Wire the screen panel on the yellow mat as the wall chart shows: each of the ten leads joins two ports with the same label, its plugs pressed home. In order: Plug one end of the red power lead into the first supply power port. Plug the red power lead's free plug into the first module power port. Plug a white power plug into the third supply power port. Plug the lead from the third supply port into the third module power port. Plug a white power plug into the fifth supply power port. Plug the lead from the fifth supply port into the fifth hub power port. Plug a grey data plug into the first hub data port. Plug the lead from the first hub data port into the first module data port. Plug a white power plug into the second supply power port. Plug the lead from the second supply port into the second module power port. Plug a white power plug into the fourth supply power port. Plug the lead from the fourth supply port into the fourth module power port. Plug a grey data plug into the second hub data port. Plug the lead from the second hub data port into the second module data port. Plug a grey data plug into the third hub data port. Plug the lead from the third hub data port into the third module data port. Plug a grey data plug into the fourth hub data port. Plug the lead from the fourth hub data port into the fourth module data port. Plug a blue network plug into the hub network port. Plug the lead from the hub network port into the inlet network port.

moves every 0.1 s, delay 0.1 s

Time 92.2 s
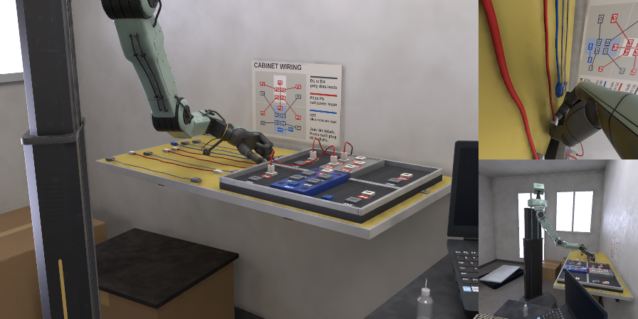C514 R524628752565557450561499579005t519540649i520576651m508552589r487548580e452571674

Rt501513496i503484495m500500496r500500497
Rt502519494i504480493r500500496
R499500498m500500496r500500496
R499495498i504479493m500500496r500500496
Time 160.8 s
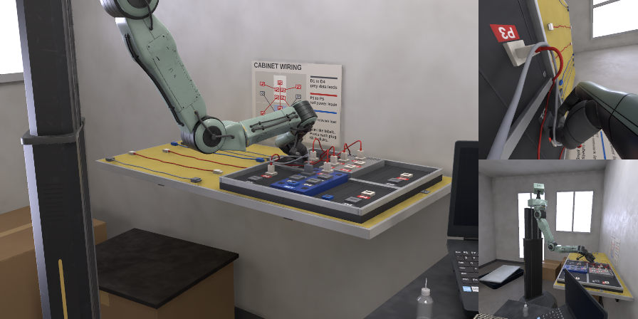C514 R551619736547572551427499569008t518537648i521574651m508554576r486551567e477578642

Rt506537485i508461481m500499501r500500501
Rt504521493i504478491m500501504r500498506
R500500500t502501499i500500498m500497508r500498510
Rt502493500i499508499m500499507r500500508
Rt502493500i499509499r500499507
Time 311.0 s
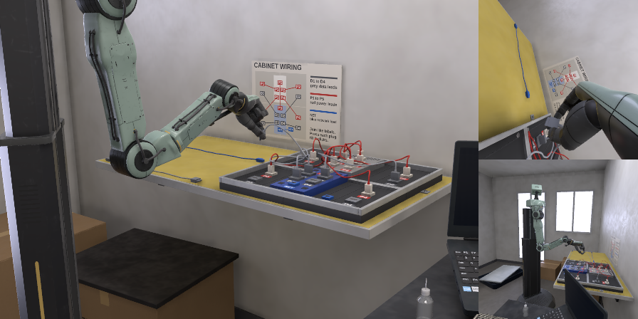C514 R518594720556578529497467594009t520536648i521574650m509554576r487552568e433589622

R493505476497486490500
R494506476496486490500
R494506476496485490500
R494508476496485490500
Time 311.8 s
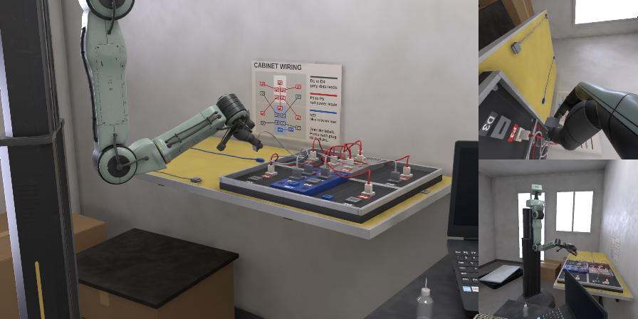C514 R513598700561562548449484585009t520536648i521574650m509554576r487552568e422590613

R496517479496485490500
R497522481496487491500
R499528485497490493500
R500528491497493496500
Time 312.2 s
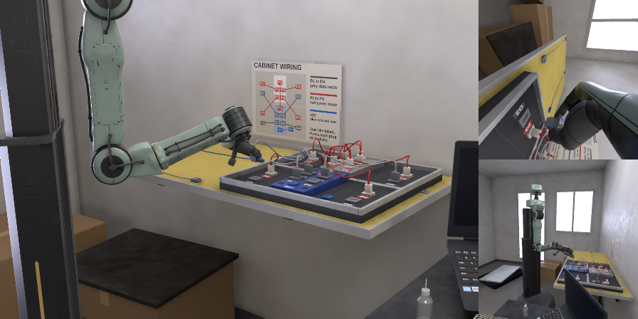C514 R511605691560555559431497572009t520536648i521574650m509554576r487552568e420590613

R502523497498497498500
R502515501499499500500
R501508502
hold
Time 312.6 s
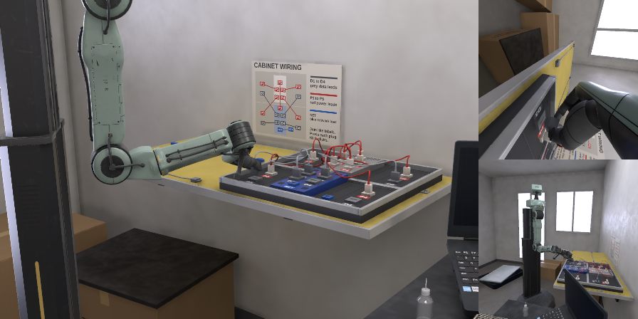C514 R511615690558553562426501567009t520536648i521574650m509554576r487552568e420590613

hold
hold
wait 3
R501502499502499501500
R501503499504497503500
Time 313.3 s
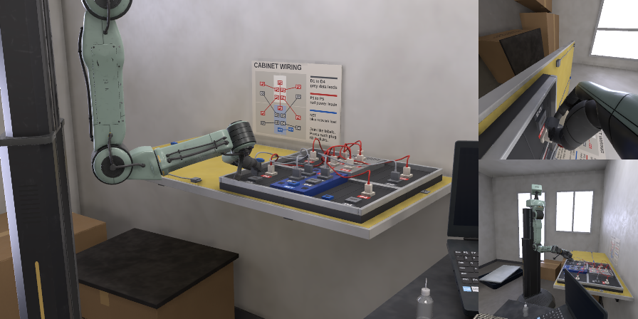C514 R511615690557554562426501568009t520536648i521574650m509554576r487552568e421590613

R500503500504497503500
R500503500504497503500
hold
R500501500
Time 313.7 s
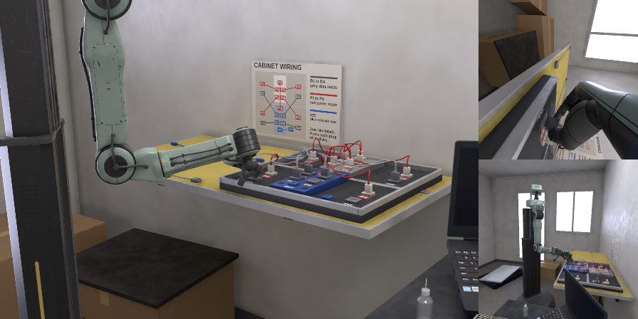C514 R511617690552552567424494564009t520536648i521574650m509554576r487552568e423590614

R500502500t504517495
R500503500
R501503500501501501500
R501504500501501502500
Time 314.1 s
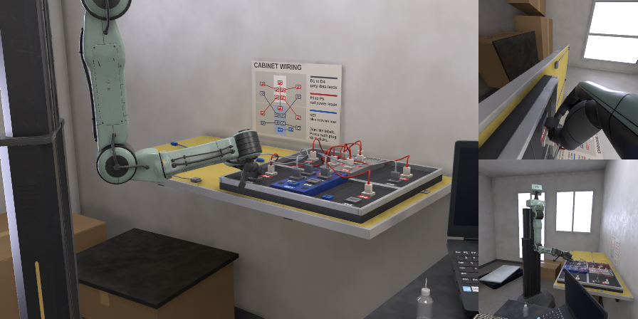C514 R511617690552552568423493564009t521536648i521574650m509554576r487552568e424590614

hold
hold
hold
hold
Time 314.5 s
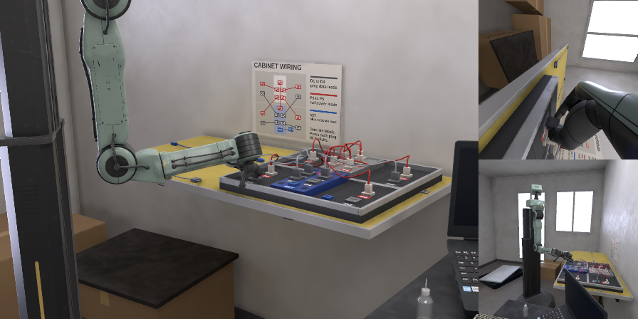C514 R511618690552552568424491564009t521536648i521574650m509554576r487552568e424590614

hold
R500503501499500499500t503527491i504474490m500499501r500499501
R500503501498500498500t505538484i507464482
R500505501499500500500i507463482
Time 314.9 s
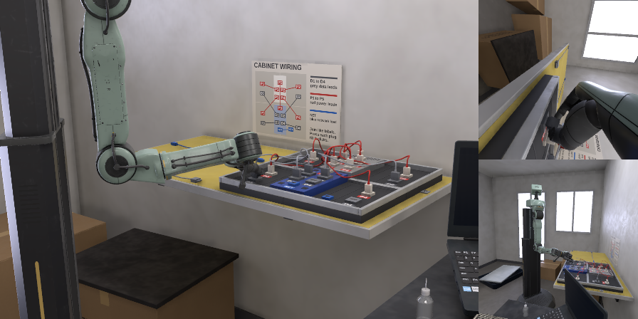C514 R511618690552552568424493564008t520536648i521574650m509554576r487551568e424590614

R501508501501500502500t506539483i508461481r500500499
R501510500502500502500m500501499
R500511500501500502500
R501510501
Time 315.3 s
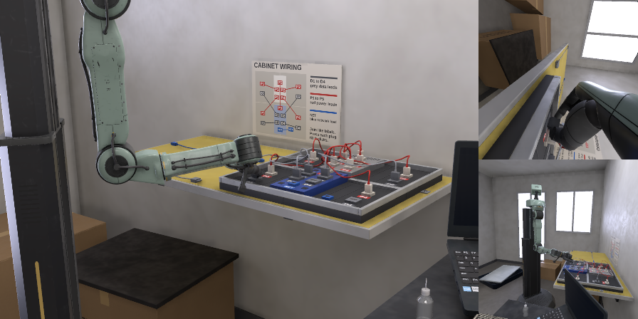C514 R511619690552551569424490564007t518537648i521574650m509554576r487551567e424590614

hold
R501506502
hold
R500504502497500499500
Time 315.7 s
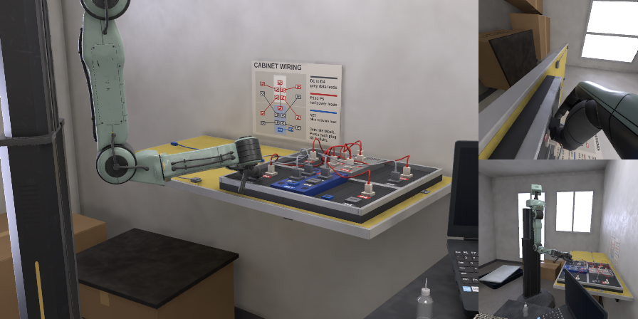C514 R511620690552551569424490564007t517538648i521574650m509554576r487551567e424590614

R499502502495500497500
R499501502496500496500
R499501502497500497500
R499501502
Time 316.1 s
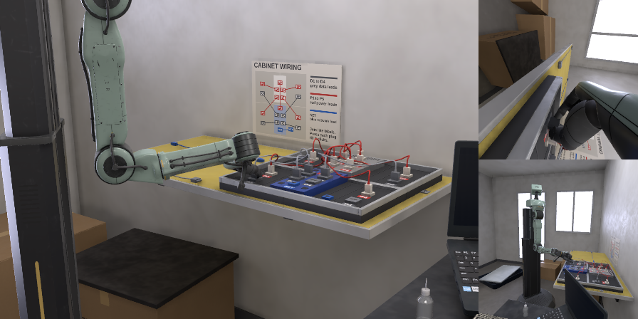C514 R511619690554552566424497565008t519537648i521574650m509554575r487551567e422590613

hold
hold
R499501501t504521494i504479493
R499501500t499500500i500499500
Rt500499500i500501500
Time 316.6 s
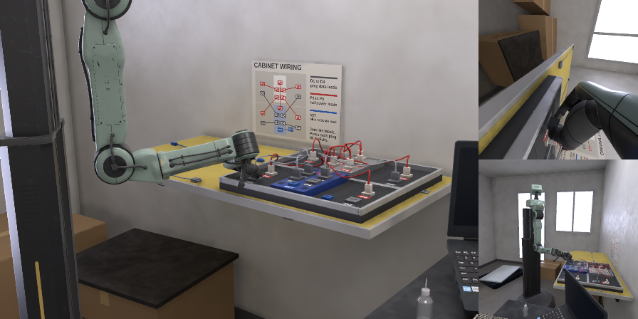C514 R511619690554552566424498565008t520536648i521574650m509554575r487551567e422590613

R500500500
R500500499t501500499i500501499
hold
Rt500496500i499504500m500500501r500500501
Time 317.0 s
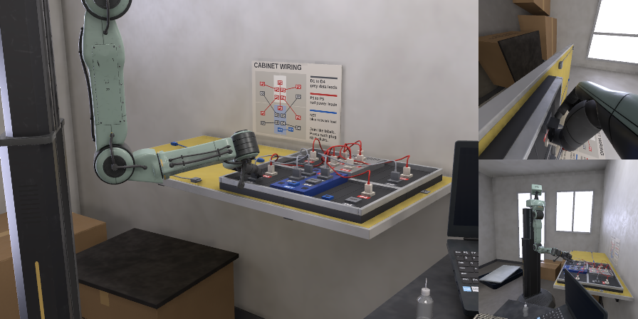C514 R511619690554552566424498565012t520534648i521576650m509554575r487551567e422590613

R500499500t500494500i499507500m500500502r500498506
Rt500496500i499506500m500497506r500499506
Rt500499500i500503500m499498510r500499507
R499500499t500500501i500501500m499498509r500499506
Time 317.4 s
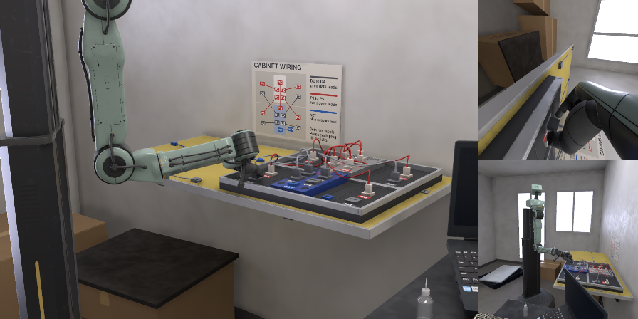C514 R511619690554552566424498565019t520529648i520583650m509552580r487550573e422590613

R496497495m500500503r500499505
R493492491m500500503r500499503
R490484489r500500502
R490478491500501500500r500500501
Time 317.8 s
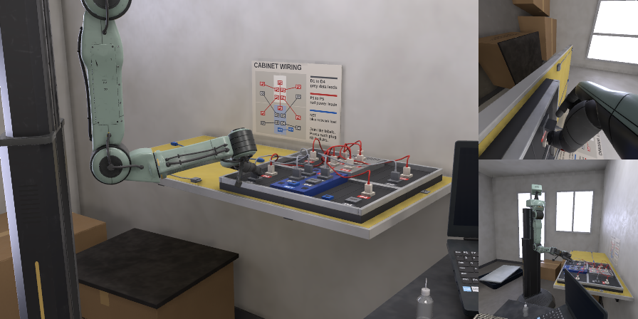C514 R509616687554552566424498565019t520529649i520583650m508551587r487548579e420590613

R497476509500506500500m500501502
R504478529500511500500
R507482537500515501500
R506486535500517501500
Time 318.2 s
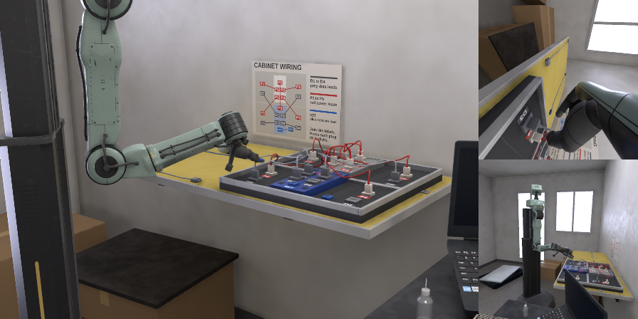C514 R509607693562553558432498574020t520529649i520583650m508552589r487549580e417590612

R504488533500517500500
R501489533500517500500
R498491530501515500500
R495493527501513500500
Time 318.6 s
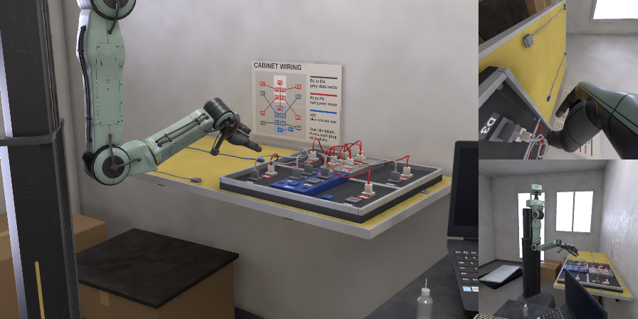C514 R510602707574555540454498589020t520529649i520583650m508552589r487549580e418590609

R492494525501513500500
R488495523501512500500
R485497520500511500500
R484498519500511500500
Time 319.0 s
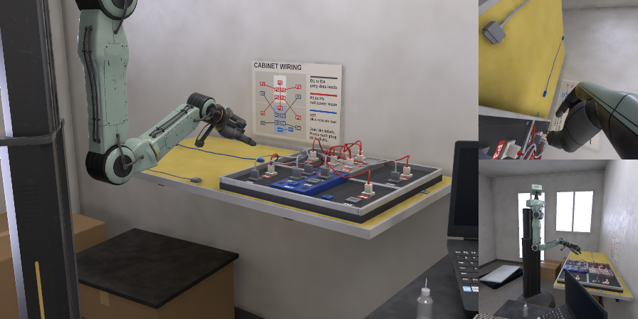C514 R508600715579555526470497595020t520529649i520583650m508552589r487549580e421590609

R483499517500511500500
R481500515500511500500
R479501513500512500500
R475502511500513500500
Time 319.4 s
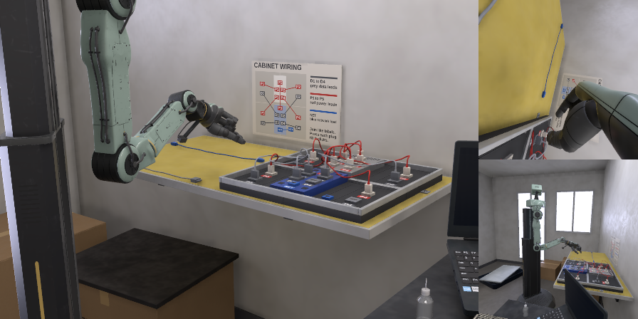C514 R499599723583555510490498599020t520529649i520583650m508552589r487549580e424590612

R472503509500514501500
R470505505500516501500
R469507502500517501500
R469509498500518501500
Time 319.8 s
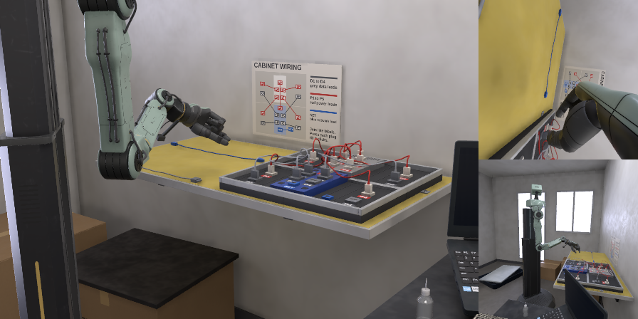C514 R486601725582556491513498599020t520529649i520583650m508552589r487549580e425590617

R470510494499518501500
R471511491499518501500
R472512490499519501500
R473514489499519502500
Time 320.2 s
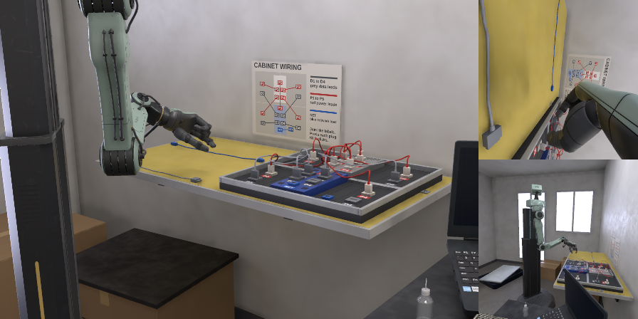C514 R473606721577556469539498592020t520529649i520583650m508552589r487549580e424589625

R474515488499518502500
R478519487499516501500
R484524486499514501500
R493524489499509502500
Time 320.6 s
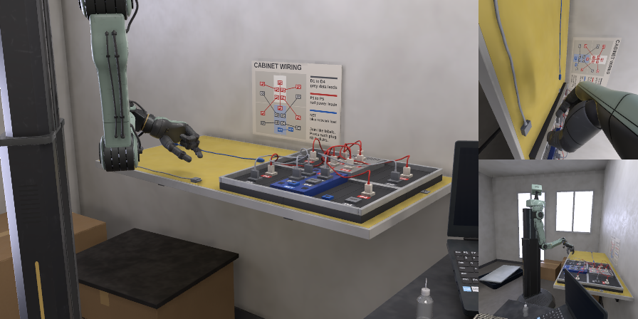C514 R462613715566557451561498579020t520529649i520583650m508552589r487549580e422588633

R501520493499504502500
R504513496
R502506498
R500502499500500500500
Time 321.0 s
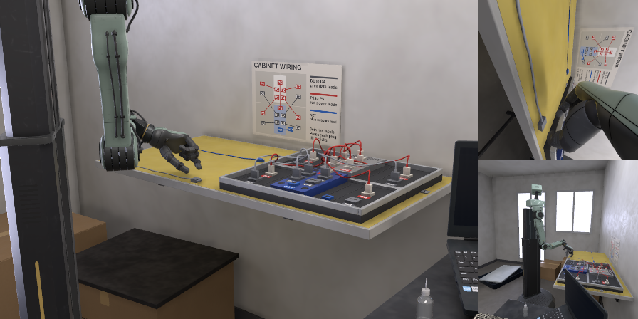C514 R461621712562557446566500575020t520529649i520583650m508552589r487549580e421588633

hold
hold
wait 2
R504501498t500502500i500498500
R507504496t500505499i500497499
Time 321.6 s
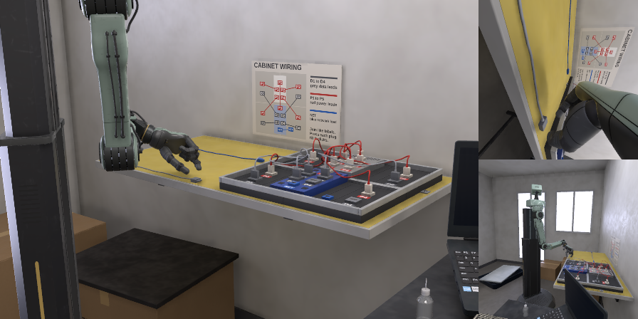C514 R461621712562557446566500575020t520529649i520583650m508552589r487549580e421588633

R507511496500501500500t501511497i501491498m500500498r500500498
R505516497t500501500i500501500m500500501r500500501
R502514499t500504500i500497500m500500499r500500499
R500510500t500508498i501492498m500500497r500500497
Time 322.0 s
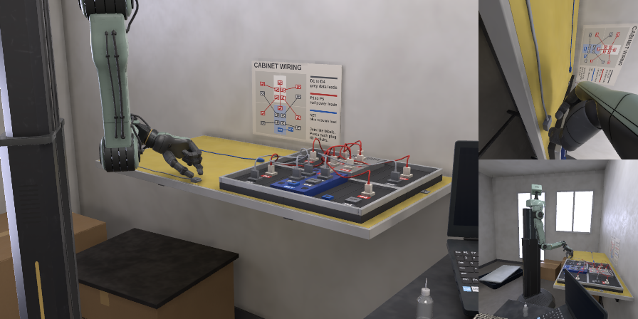C514 R464624710561557446566500575010t520536647i521578649m508552588r487549579e422588632

R500507500t500496501i499501501m500500501r500500501
R500506500t502494501r500500502
Rt503493501i499506501
Rt501497500
